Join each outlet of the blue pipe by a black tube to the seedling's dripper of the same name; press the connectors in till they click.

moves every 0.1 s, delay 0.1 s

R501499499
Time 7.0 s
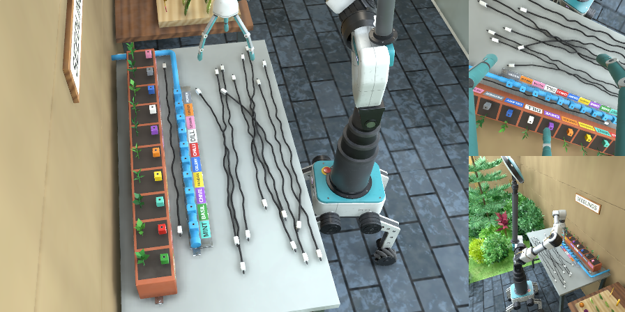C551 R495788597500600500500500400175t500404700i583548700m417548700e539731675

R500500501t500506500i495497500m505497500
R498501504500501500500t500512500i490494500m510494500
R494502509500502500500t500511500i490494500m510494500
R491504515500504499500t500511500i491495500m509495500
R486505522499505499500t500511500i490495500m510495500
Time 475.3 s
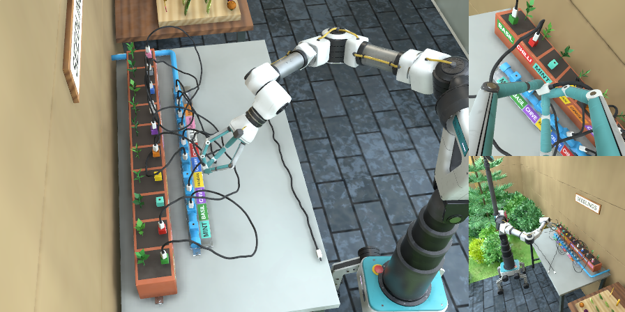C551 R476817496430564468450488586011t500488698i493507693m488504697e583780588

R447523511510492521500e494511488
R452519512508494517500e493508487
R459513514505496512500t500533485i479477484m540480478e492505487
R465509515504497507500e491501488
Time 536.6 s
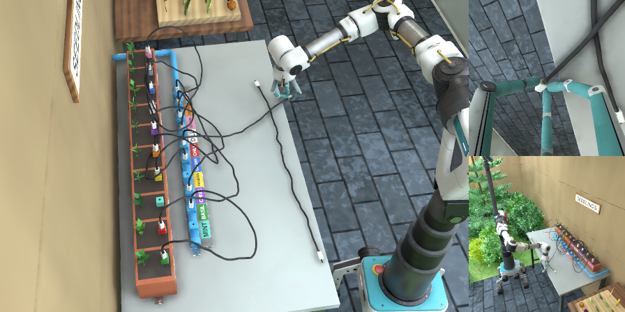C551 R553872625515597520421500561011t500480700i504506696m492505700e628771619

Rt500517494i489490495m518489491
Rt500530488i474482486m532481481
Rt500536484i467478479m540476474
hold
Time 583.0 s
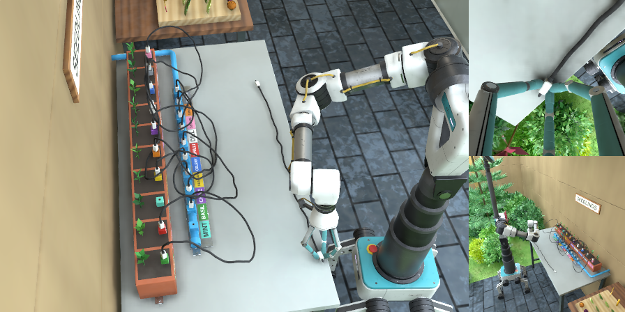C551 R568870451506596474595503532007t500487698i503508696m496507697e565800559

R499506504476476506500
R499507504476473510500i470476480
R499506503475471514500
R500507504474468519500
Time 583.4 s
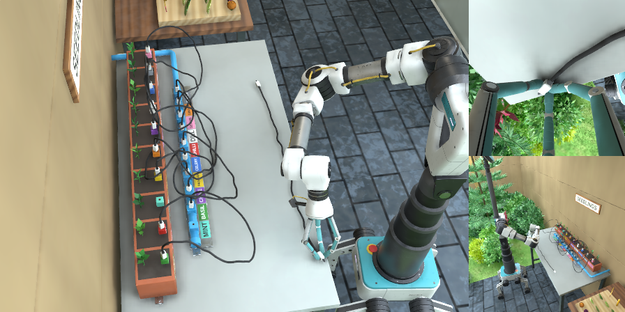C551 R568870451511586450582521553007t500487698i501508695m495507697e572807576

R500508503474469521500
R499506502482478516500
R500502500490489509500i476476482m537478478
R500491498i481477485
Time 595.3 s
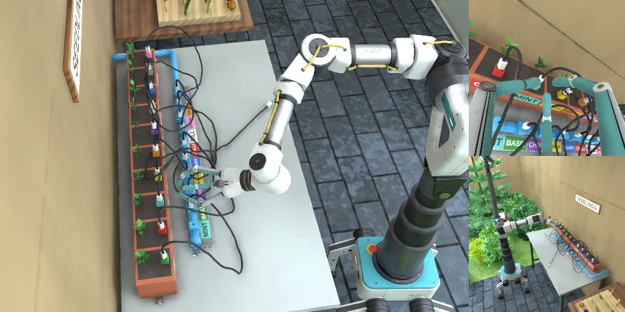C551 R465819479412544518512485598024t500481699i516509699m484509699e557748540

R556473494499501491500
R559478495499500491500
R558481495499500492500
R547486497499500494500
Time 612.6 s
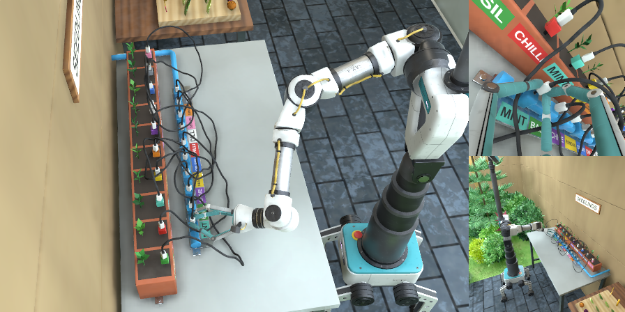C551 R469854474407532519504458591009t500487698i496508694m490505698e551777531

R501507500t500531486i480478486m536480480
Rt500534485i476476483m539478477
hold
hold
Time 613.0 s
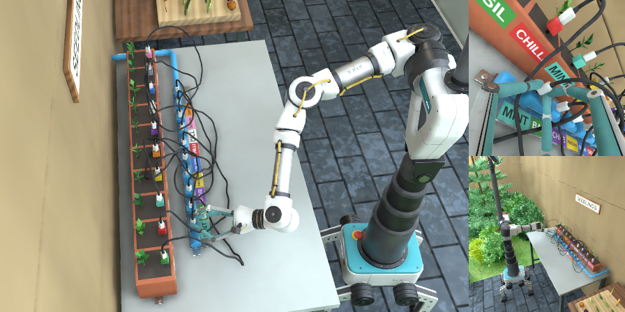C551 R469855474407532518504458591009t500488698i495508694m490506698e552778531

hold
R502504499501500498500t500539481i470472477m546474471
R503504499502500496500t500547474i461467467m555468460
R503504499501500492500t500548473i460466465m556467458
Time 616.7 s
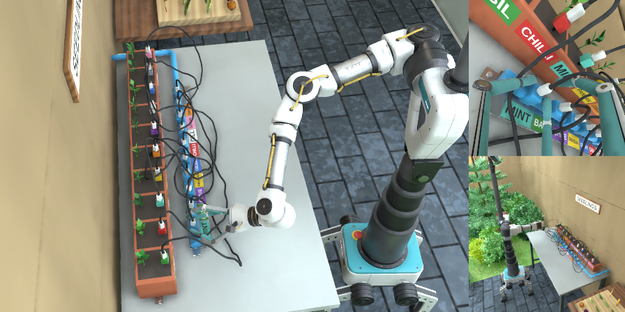C551 R469856473412544519499458591038t500473700i518513699m477514700e550775533

R501497499487506503500t500501500i511498501m500499500
R502497499481509504500
R503497499481510504500t500502500i506499501m501498500
R506496499486507503500i503500501
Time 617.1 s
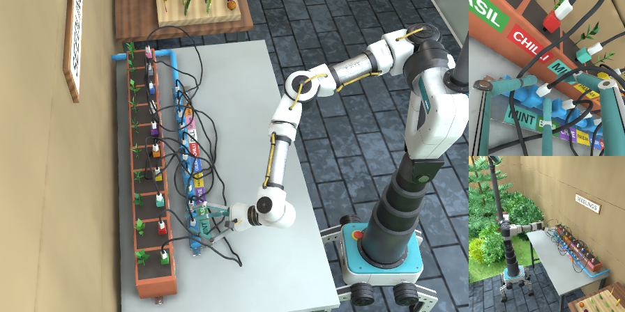C551 R469856473412544518505470595041t500474700i526511700m477514700e550776534

R509493497t500503500i498501500m502496500
R516489496t500505500i492500499m503495500
R522483494i492499499
R529476493500500498500i497500499m501499499
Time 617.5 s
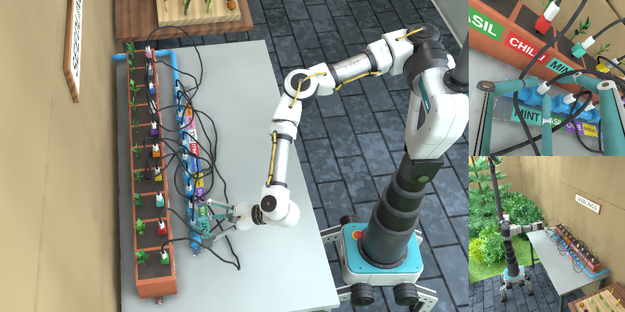C551 R473853473412544518512483598032t500479700i522512700m481511700e550776536

R534469492500500496500i497497500m501500500
R538462492499500494500i497498500m501500500
R539457492499501492500i498499500
R537448492498501490500
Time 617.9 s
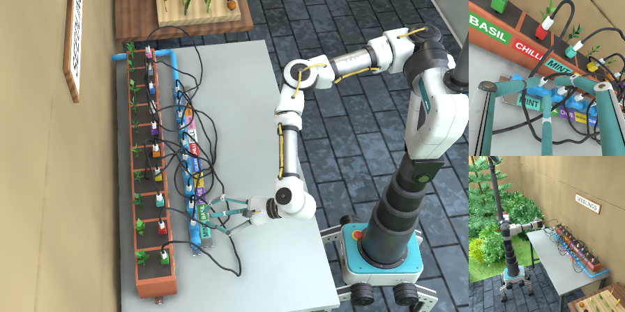C551 R485842470414548517510483598027t500480700i517510700m483510700e548768538

R533442492498501490500
R528436493498500490500
R523436495499500490500
R517445496499500492500
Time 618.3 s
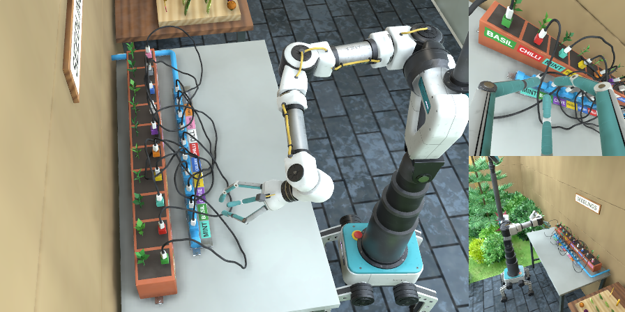C551 R495825468420558516509484598027t500480700i517510700m483510700e547756541

R512460497499500494500
R507478498
hold
hold
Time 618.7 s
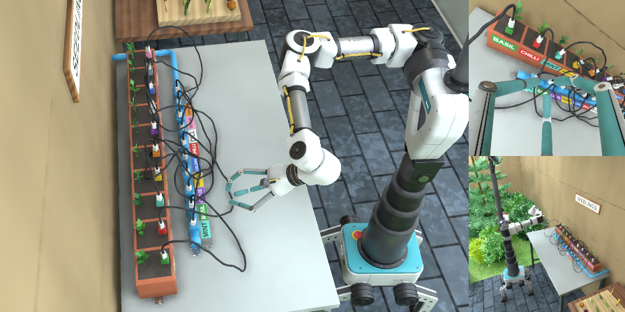C551 R500810467425565515507485599027t500480700i517510700m483510700e547747543

R501500499
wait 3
R501500500
R501501500
hold
hold
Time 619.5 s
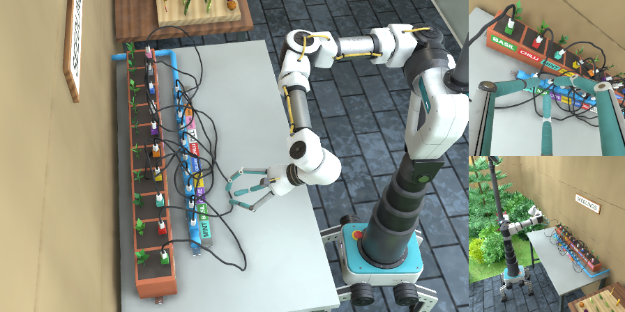C551 R500810467425564515507485599027t500480700i517510700m483510700e547747543

hold
B500499500
B501494500
B502485500
B504473499
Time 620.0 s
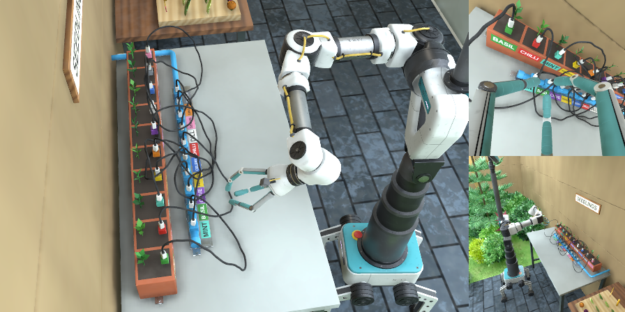C551 R500810467425564516507485599027t500480700i517510700m483510700e547747544

B505462499
B507453499
B508447499
B509441499
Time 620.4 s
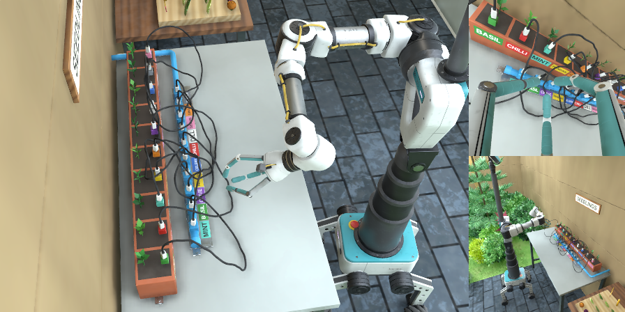C551 R498810482425564516508485598027t500480700i517510700m483510700e545747561

B509437499
B509434499
B510434499
B510435498
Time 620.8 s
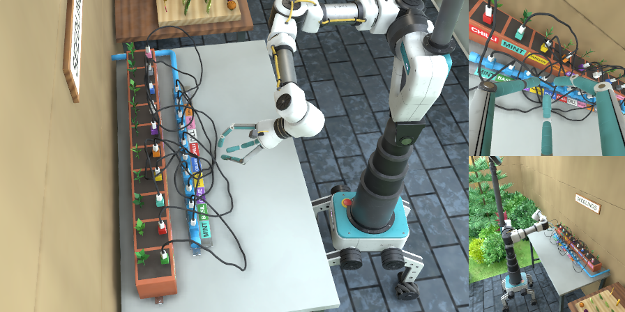C551 R494810510425564516508485599027t500480700i517510700m483510700e541747587

B509437498
B508441499
B508448499
B507456499
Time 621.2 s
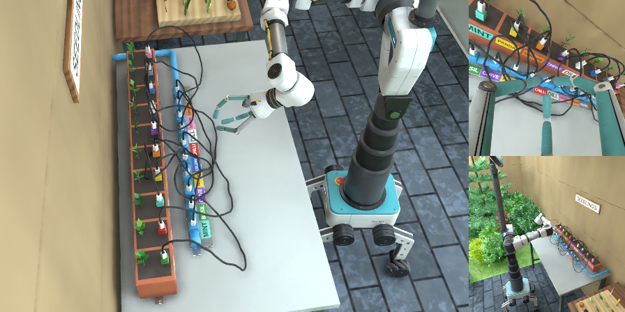C551 R490810538425565516508485599027t500480700i517510700m483510700e538747614

B505465499
B503475500
B502486500
hold
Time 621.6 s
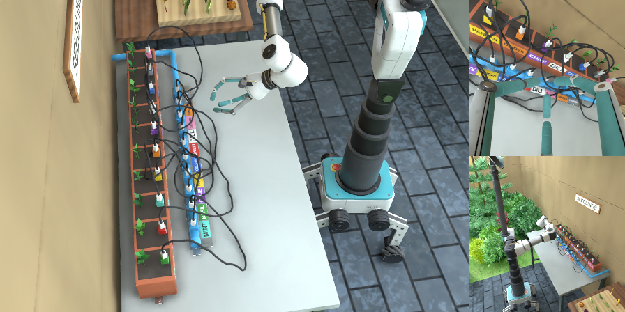C551 R488810554425565516509485599027t500480700i517510700m483510700e536747629

hold
hold
hold
hold
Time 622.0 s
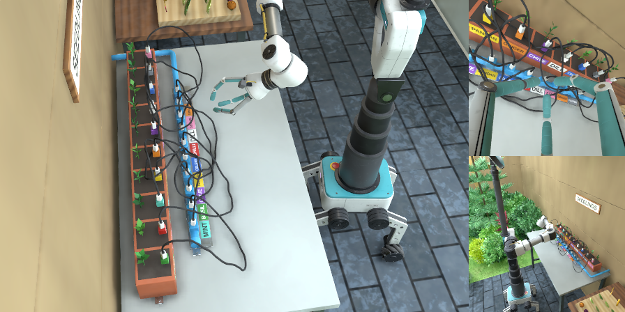C551 R488810554425564516508485598027t500480700i517510700m483510700e536747630

hold
hold
hold
hold
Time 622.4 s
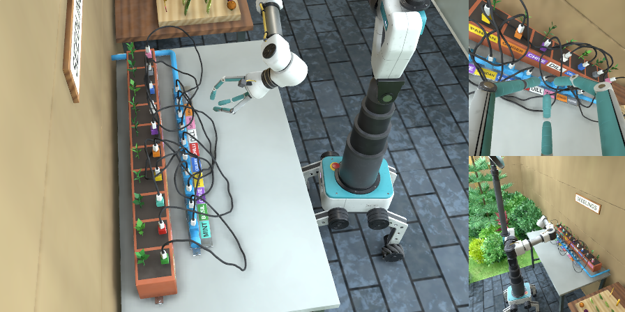C551 R487810556425564516508485599027t500480700i517510700m483510700e535747632

hold
R501506502501499502500t500496500i503502500m497502500
R501513506502499505500
R501526512503497509500i502501500
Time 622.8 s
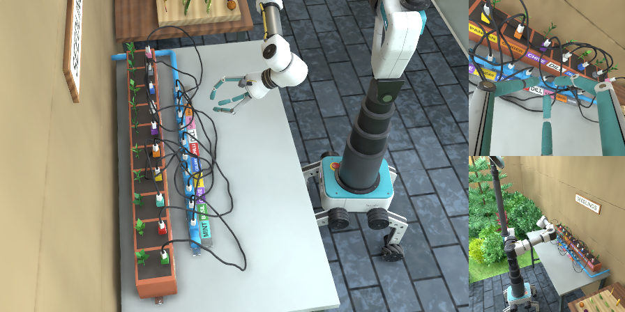C551 R487811556424564516508485598031t500478700i519511700m481511700e535747632

R502536516504496513500
R502544519505495516500e499509498
R501547521505495516500e501508492
R497544519504496515500
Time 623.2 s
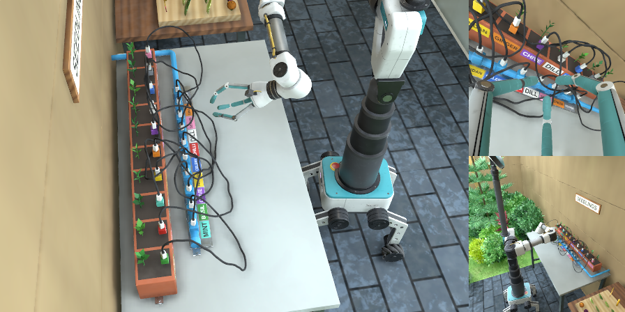C551 R487823562415550515506481598034t500476700i520512700m480512700e535751632

R492540516503497511500
R486533511502498507500
R481526508
R478521505501500501500
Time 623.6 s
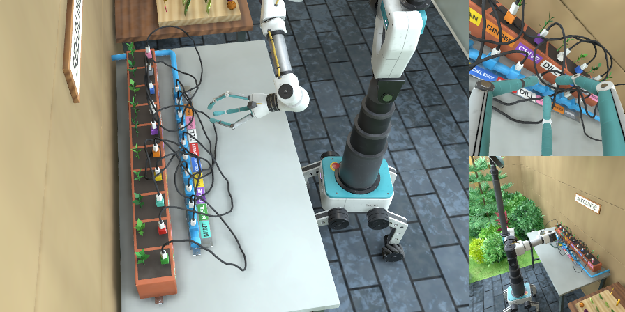C551 R483836567408538513505478598034t500476700i520512700m480512700e535756630

R478520504
R478518503
R479517503
R483514502
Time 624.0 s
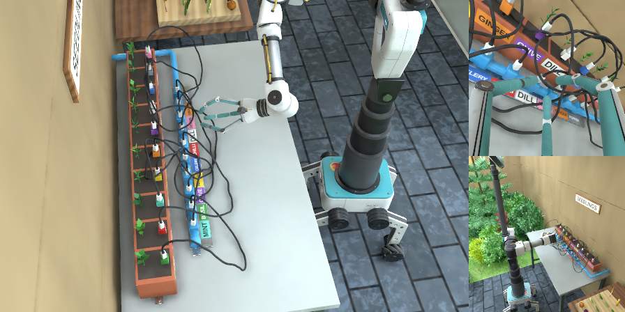C551 R475842569408537514506478597034t500476700i520512700m480512700e535761630

R488509501
R494504500
hold
hold
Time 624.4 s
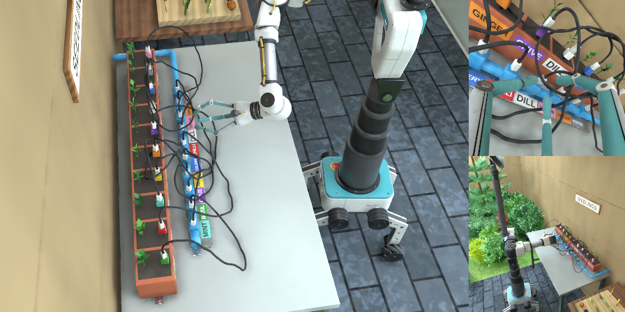C551 R470846570408537514506478597034t500476700i520512700m480512700e535763630

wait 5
R501499499
hold
hold
R496504499
R491509500
R485513502
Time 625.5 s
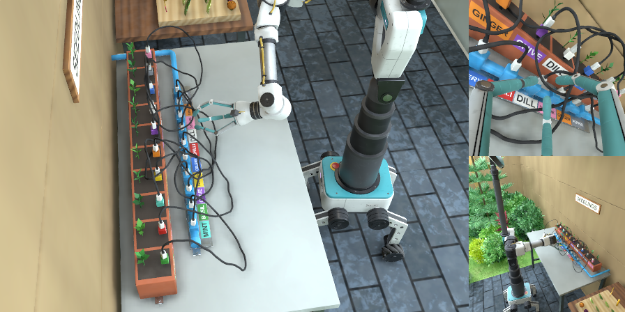C551 R470847570408537514505478597034t500476700i520512700m480512700e535764631

R482514503
R482512503
R483511502
R484509502
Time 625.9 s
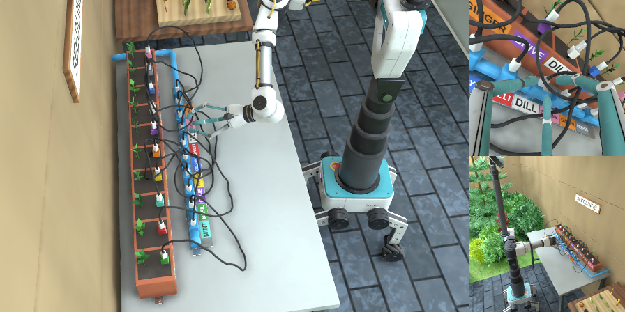C551 R464852571408537514506478597034t500476700i520512700m480512700e535767630

R484508502
R486507502
R488506502
R491503501
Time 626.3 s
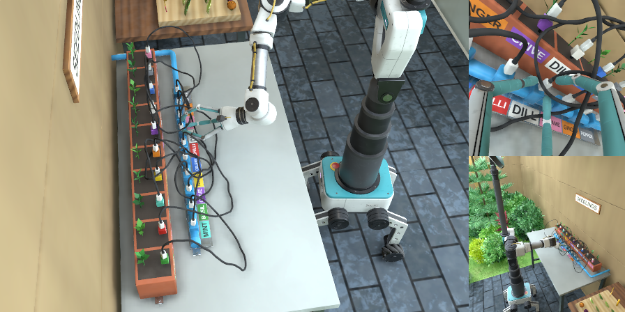C551 R459854571408537514506478597034t500476700i520512700m480512700e535770630

Ri501499500
Ri501499500m497499501
R500500500t500504500i498498500m500498501
Rt500506499i496497500m503496500
